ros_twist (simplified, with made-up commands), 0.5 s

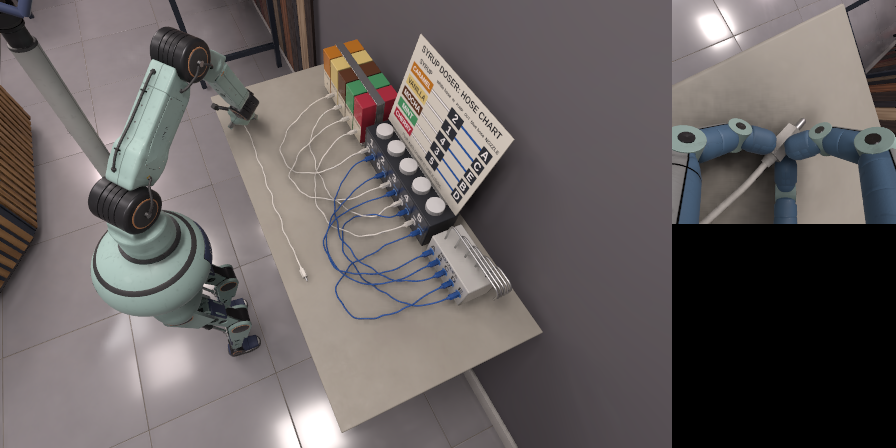R 352 478 17, -5 65 -75, 84 44 33, 11, tips 0 -15 132, 8 5 129, -13 9 132. Base. Camera 259 -666 1086, 19 45 -87, 92 -40 -1

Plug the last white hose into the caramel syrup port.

twist: {linear: {x: 0.001, y: 0.000, z: 0.070}, angular: {x: 0.00, y: 0.00, z: 0.00}}
gripper: {position: 0.011}
thumb: {thumb_x: 0.000, thumb_y: -0.003, thumb_z: 0.003}
index: {index_x: 0.007, index_y: 0.002, index_z: 0.004}
middle: {middle_x: -0.007, middle_y: 0.001, middle_z: 0.003}
cmd_vel: {linear: {x: 0.000, y: 0.000}, angular: {z: 0.000}}
